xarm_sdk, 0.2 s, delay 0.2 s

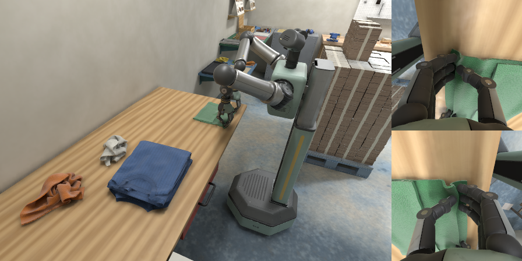R 353 -29 879, -6 -1 -100, -100 -2 6, 5, tips 0 -9 142, 23 10 146, 0 14 146, -23 10 145. L 354 177 879, -7 0 -100, 100 1 -7, 2, tips 0 8 142, 23 -8 145, 0 -12 146, -23 -11 145. Base. Camera 72 1392 1635, 31 -77 -55, -92 -39 3
right.set_servo_cartesian([353.1, -28.5, 878.5, 176.4, -0.4, -88.9])
right.set_gripper_position(36)
right.move_thumb(0.0, -9.0, 142.0)
right.move_index(23.0, 10.1, 145.6)
right.move_middle(0.0, 14.1, 146.1)
right.move_ring(-23.0, 9.6, 144.7)
left.set_servo_cartesian([353.9, 177.0, 879.3, -176.1, -0.1, 90.4])
left.set_gripper_position(17)
left.move_thumb(0.0, 8.0, 142.0)
left.move_index(23.0, -8.5, 144.9)
left.move_middle(0.0, -12.2, 146.0)
left.move_ring(-23.0, -10.7, 145.5)
base.move(0.0, 0.0, 0.0)

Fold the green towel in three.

right.set_servo_cartesian([354.3, -29.3, 879.6, 176.5, -0.6, -89.0])
right.set_gripper_position(0)
right.move_thumb(0.0, -3.3, 139.7)
right.move_index(23.0, 6.6, 144.5)
right.move_middle(0.0, 6.0, 144.1)
right.move_ring(-23.0, 6.7, 144.5)
left.set_servo_cartesian([354.7, 177.1, 881.1, -176.2, -0.1, 90.3])
left.set_gripper_position(0)
left.move_thumb(0.0, 2.2, 139.8)
left.move_index(23.0, -5.5, 143.9)
left.move_middle(0.0, -5.2, 144.0)
left.move_ring(-23.0, -5.7, 144.4)
base.move(0.0, -0.1, 0.0)
